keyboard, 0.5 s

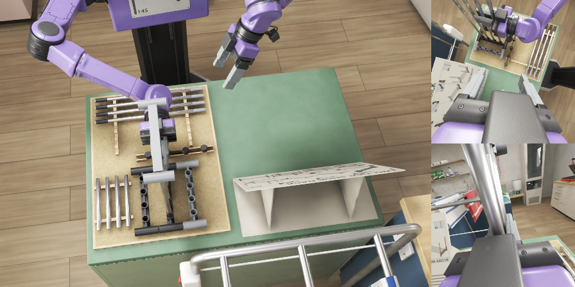R -136 1104 534, 13 -1 -99, -99 0 -13, 16. L 30 974 731, -41 87 -27, -28 15 95, 74. Base. Camera 1357, 1 88 47, 100 -1 0

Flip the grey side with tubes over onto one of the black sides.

R> f18 s1 x16
